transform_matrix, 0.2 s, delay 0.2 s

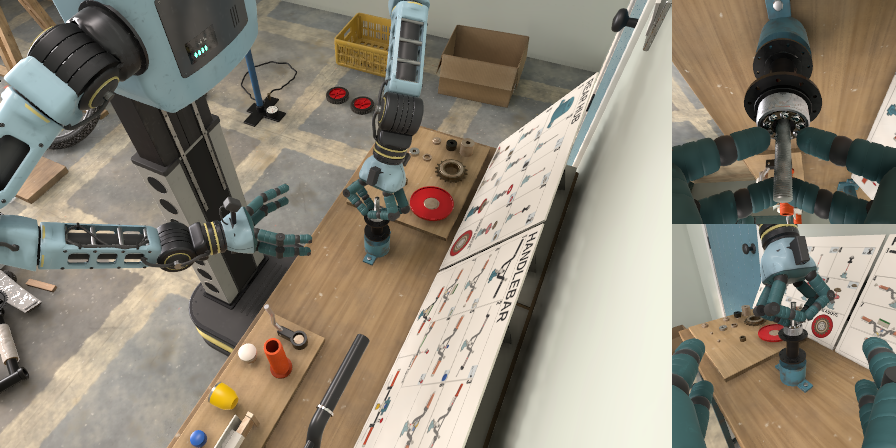R 320 -134 173, 63 76 -17, 77 -64 -1, 112, tips 19 -66 131, 19 66 131, -19 66 131, -19 -66 131. L 438 -38 131, -6 -43 -90, 99 -15 0, 15, tips 19 15 109, 19 -16 109, -19 -8 105, -19 8 105. Base. Camera 706 -572 905, -33 51 -80, 88 48 -7
right matrix: 0.118 0.768 0.629 0.320 0.128 -0.640 0.758 -0.134 0.985 -0.009 -0.174 0.173; gripper: 0.112; thumb: 0.019 -0.066 0.131; index: 0.019 0.066 0.131; middle: -0.019 0.066 0.131; ring: -0.019 -0.066 0.131
left matrix: 0.132 0.989 -0.060 0.438 0.890 -0.145 -0.432 -0.038 -0.436 0.003 -0.900 0.131; gripper: 0.015; thumb: 0.019 0.015 0.109; index: 0.019 -0.016 0.109; middle: -0.019 -0.008 0.105; ring: -0.019 0.008 0.105
base: 0.000 0.000 0.000

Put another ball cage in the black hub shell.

right matrix: 0.118 0.768 0.629 0.320 0.128 -0.640 0.758 -0.133 0.985 -0.009 -0.174 0.174
left matrix: 0.132 0.989 -0.060 0.437 0.889 -0.145 -0.434 -0.038 -0.439 0.004 -0.899 0.131; gripper: 0.016; thumb: 0.019 0.017 0.109; index: 0.019 -0.018 0.109; middle: -0.019 -0.010 0.105; ring: -0.019 0.009 0.105
